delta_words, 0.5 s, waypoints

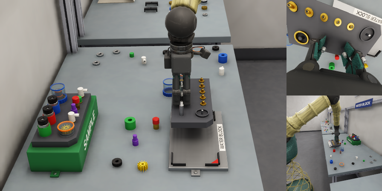R 76 726 1189, 0 100 0, -7 0 -100, 59. Camera 1684, -3 52 85, 100 5 0

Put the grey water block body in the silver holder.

R right 6 down 14 near 9 tipaway 0 close 10
